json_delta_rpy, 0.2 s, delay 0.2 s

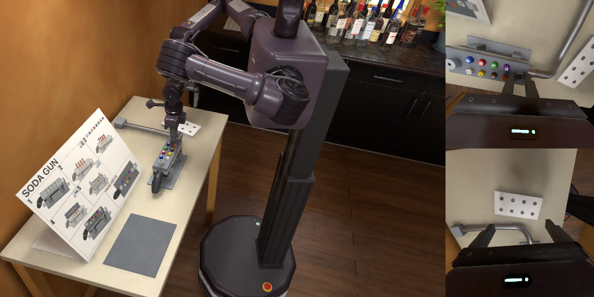R 367 -282 1017, 0 0 -100, -96 27 0, 110. L 390 -82 981, 0 0 -100, -14 -99 0, 21. Base. Camera 314 929 1812, -9 -75 -66, -100 5 9

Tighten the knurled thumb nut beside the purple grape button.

{"left": {"position": {"x": -0.1, "y": 0.5, "z": 0.0}, "rotation": {"roll": 0.2, "pitch": 0.0, "yaw": -23.9}, "grip": 0.00}}
